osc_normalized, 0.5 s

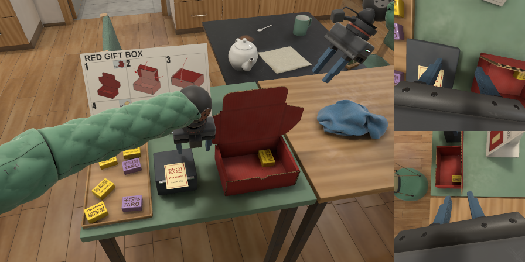R 866 -269 1101, -4 52 -86, 98 17 6, 34. L 846 94 912, 21 -2 -98, -6 -100 1, 71. Base. Camera 267 191 1566, 70 -13 -71, -20 -98 -2

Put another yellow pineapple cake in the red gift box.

[0.001, -0.002, -0.001, 0.000, 0.000, 0.000, 0.39, 0.348, 0.611, -0.042, -0.002, 0.002, -0.017, -0.29, 0.000, 0.000, 0.000]
